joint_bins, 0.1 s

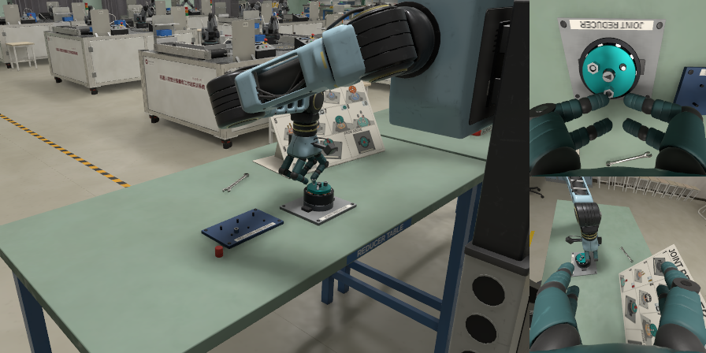R joints 1 65 18 125 -69 74 -141, 419 -217 345, 30 76 -57, 95 -22 21, 112, tips 19 -66 131, 19 66 131, -19 66 131, -19 -66 131. L joints 66 25 -93 102 65 -82 -11, 393 36 58, 1 0 -100, 0 100 0, 15, tips 19 14 109, 19 -17 110, -19 -14 109, -19 14 109. Torso joints 773. Base. Camera -345 885 525, 67 -64 -37, -70 -72 -1

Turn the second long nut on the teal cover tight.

129 128 127 128 128 128 128 255 128 128 128 128 128 128 128 128 128 128 128 128 128 121 128 123 128 127 129 27 128 128 128 128 128 128 128 128 128 128 128 128 128 128 128 128
